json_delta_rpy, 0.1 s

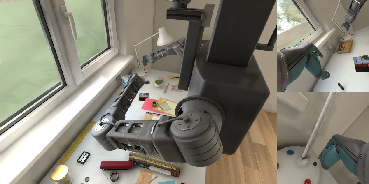R 572 -814 814, 23 -30 -93, 55 -74 37, 0, tips 26 43 80, 17 47 124, 6 44 75, -10 40 66. L 482 -267 908, 28 -26 -92, -67 63 -38, 40, tips 15 -9 124, 15 -84 125, 6 -43 74, -10 -40 66. Base. Camera 69 525 1503, 32 -75 -58, -92 -39 -1

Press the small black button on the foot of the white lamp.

{"right": {"position": {"x": -0.7, "y": 0.2, "z": -4.5}}}
